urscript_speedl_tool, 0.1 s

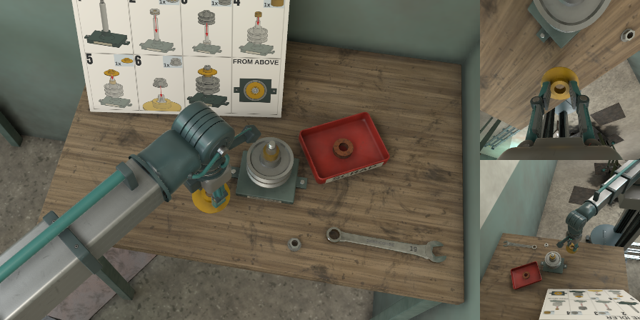R -52 902 357, 0 100 0, 65 0 -76, 33. Base. Camera 1008, 0 91 42, 100 0 0

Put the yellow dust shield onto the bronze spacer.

speedl(in_tool([0.133, 0.018, -0.176, 0.00, 0.00, 0.00]), a=5)
rq_move(181)
set_base([0.000, 0.000, 0.00])
